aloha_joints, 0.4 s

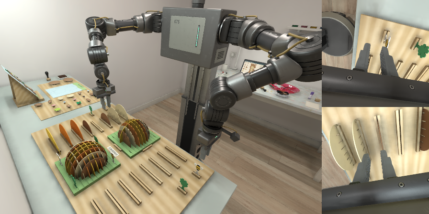R joints 85 28 -112 94 -66 -5 66, 514 -221 127, -1 0 -100, 100 0 -1, 22. L joints 89 52 -124 112 -57 -13 57, 419 369 118, 0 0 -100, 100 0 0, 22. Torso joints 916. Base. Camera 913 555 613, -65 -58 -50, -69 72 5
[1.558, 0.902, -2.165, 1.957, -1.003, -0.222, 0.988, 0.20, 1.489, 0.482, -1.962, 1.640, -1.146, -0.095, 1.150, 0.20, 0.916, 0.000, 0.000, 0.000]

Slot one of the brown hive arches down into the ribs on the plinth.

[1.562, 0.904, -2.165, 1.962, -1.007, -0.222, 0.991, 0.20, 1.427, 0.433, -2.013, 1.490, -1.058, -0.087, 1.063, 0.20, 0.914, 0.000, 0.000, 0.001]
